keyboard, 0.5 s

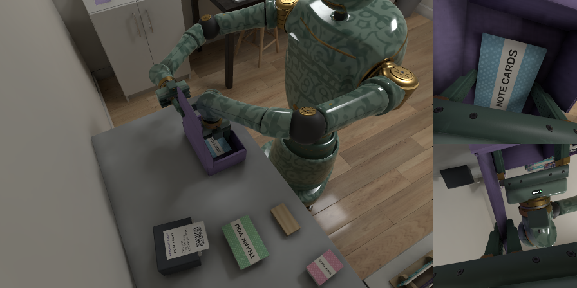R -125 639 579, 47 0 -88, 88 1 47, 8. L -34 783 554, 0 100 1, 89 -1 46, 96. Base. Camera 799, -3 82 57, 100 3 0

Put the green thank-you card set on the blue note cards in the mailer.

R> x8 L> d2 r57 w1
